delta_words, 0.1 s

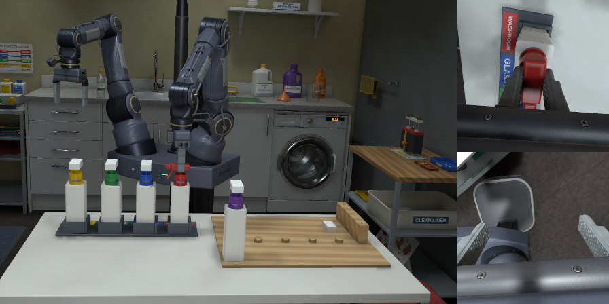R -553 279 1950, 0 100 0, -91 0 41, 110. L -127 419 1628, 0 100 0, 17 0 -99, 23. Base. Camera 635, 1 22 98, 100 -5 0

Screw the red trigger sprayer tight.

R right 0 L down 1 cw 20 close 23 B500500500
